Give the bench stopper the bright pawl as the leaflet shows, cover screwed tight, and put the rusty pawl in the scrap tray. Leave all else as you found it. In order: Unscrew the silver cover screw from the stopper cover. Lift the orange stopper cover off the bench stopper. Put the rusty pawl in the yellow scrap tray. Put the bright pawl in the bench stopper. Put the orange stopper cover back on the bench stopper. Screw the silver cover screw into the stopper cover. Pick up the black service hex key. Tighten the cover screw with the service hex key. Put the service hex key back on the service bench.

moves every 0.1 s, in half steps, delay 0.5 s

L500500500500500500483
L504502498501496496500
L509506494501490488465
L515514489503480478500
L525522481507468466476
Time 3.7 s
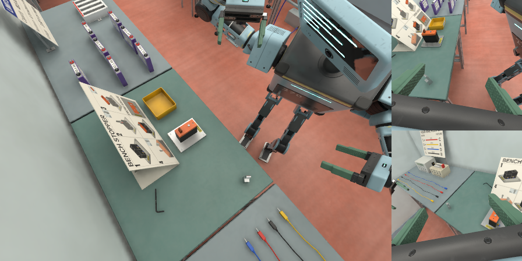C564 R531598370487541410401503515110e511629469 L601637295436552557576533556110e685668272

L533528474508454457500
L541530470507444451479
L543534469507438451500
L545534468505432457485
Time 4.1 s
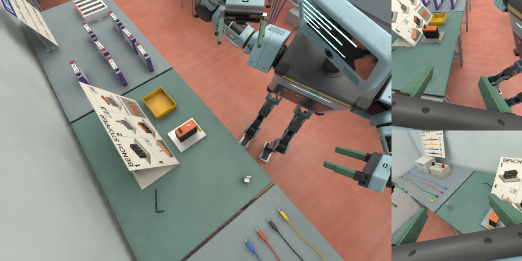C564 R531598370487541410401503515110e511629469 L604640293437558551573522565068e688666272

L544532465504428463500
L546530466503428468500
L546530466501426471500
L546530466499422477500
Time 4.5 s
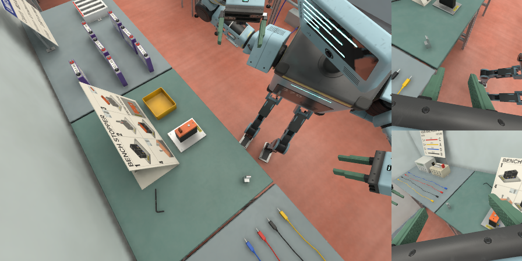C564 R531598370487541410401503515110e511629469 L612646288442575532547498588040e698659272

L546528466496420485500
L546528466491420491500
L542526468491426496500e540476516
L537522472491434499500e534476514
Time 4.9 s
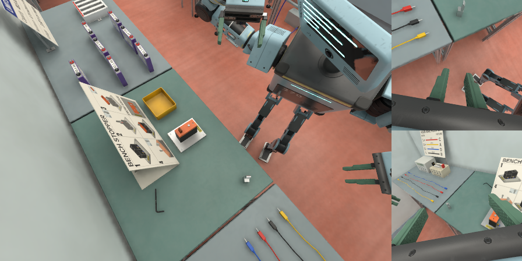C564 R531598370487541410401503515110e511629469 L622653280453588504491491599029e707653274

L529516479492450501500e520490509
L519512487493466503500e509502504
L511506491496480502500
hold
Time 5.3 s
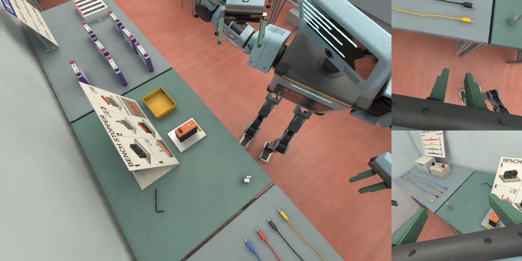C564 R531598370487541410401503515110e511629469 L632659273466591475437497577029e715650277

hold
hold
hold
R497500500500500497500
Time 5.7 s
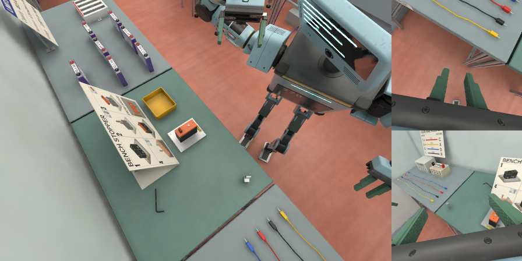C564 R531598370487541410401503515110e511628469 L637661270474589462417500556029e718649279

R490502503499502494500
R483504503498504489500
R478504504496504485500
R472508505497504481500
R468510504497504476500e491528499
R463514504497506473500e491532499
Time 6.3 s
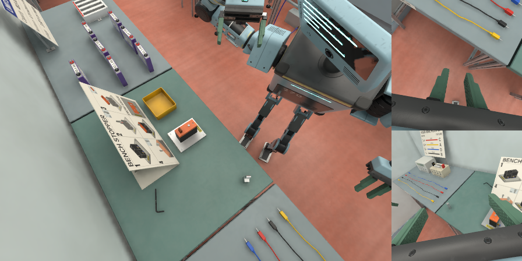C564 R530599370488541410402506516110e511629469 L637661270474589462417500556029e718649279

R462516502496506471500e487538494
R460522499497504466500e483544486
R457526495496504463500 L500500500
R458532490499504460500
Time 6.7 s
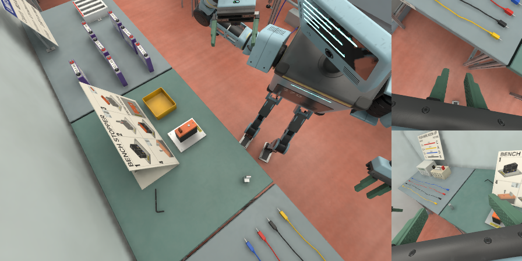C564 R524600371491540409404520519110e509635468 L637661270474589462417500556029e718649279

R461536482501502457500e480550469 Le501500498
R467538474501500457500e477550460
R474542464502498455500e477552452
R479546456505496455500e479548446
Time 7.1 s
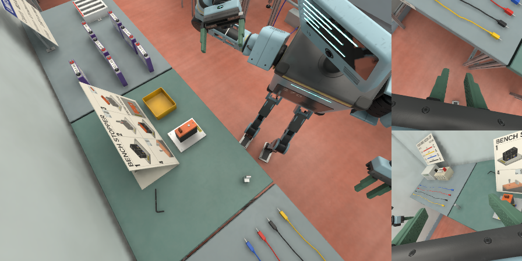C564 R514605370499539408415547521110e505645465 L637661270474589462417500556029e718649279

R489546446509492455500e479546439
R500548437511490456500e479542425
R513548429514488459500e481538419
R528546422519486459500e484528411
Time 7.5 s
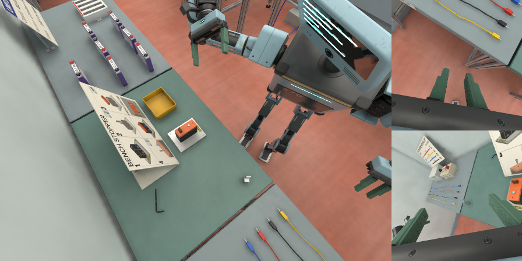C564 R508613365511539409432570522110e501656457 L637661270474589462417500556029e718649278

R541540417522484464500e488518406
R555538414525484468500e493510402
R568536413528482473500e498504398
R580534414531482480500e502492399
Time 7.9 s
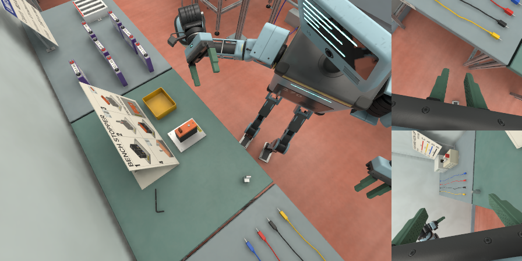C564 R509625349534541415460588526110e497666441 L637661270474589462417500556029e718649279

R589532418532482486500e508482398
R599532425536484491500e514476400
R603530433537486496500e520468402
R605530441535488502500e524462410
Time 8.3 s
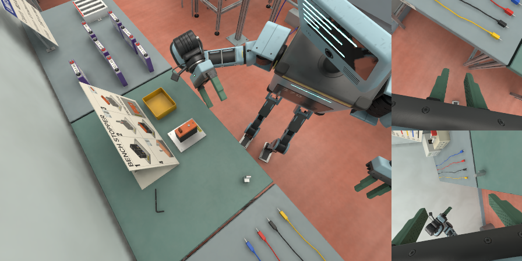C564 R523633331554547431476588541110e495668419 L637661270474589462417500556029e718649279

R603532447536490508500e530456411
R601534456534492514500e536448413
R596534464533494519500e541444421
R587536473531498522500e543448432
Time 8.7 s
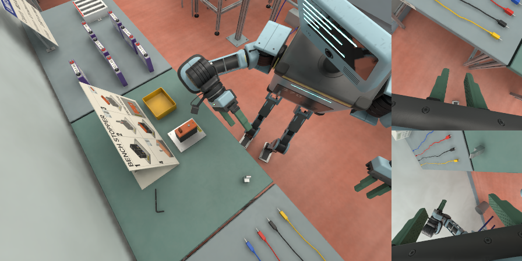C564 R542639317564559450475577558110e498663397 L637661270474589462417500556029e718649279

R577536478529500525500e546446437
R567536484525502527500e547446447
R558536487521504529500e548448453 Le500500500
R548532490518506530500e547448460
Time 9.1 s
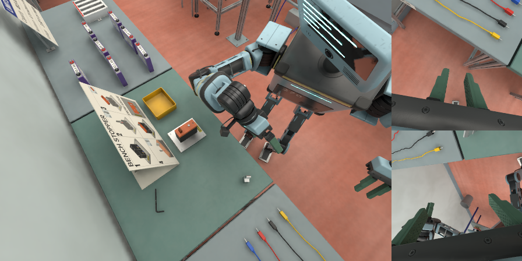C564 R564647307559576472464556575110e506652378 L637661270474589462417500556029e718649278

R539534493518508530500e549460461
R532524493512508528500e545458470
R523526494510508527500e540464477
R515522496509508526500e537466482
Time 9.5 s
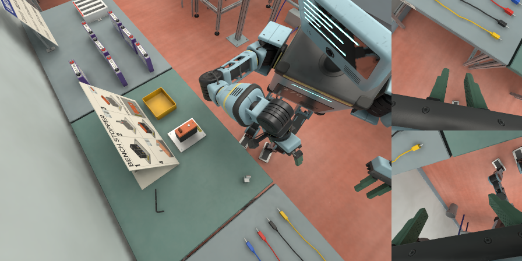C564 R580654303541590488456532584110e517640366 L637661269474589462417500556029e719648279

R512518496506508523500e535468485
R510516497503508519500e531474487
R507512497504506515500e524484490
R502508497502504511500e520484492
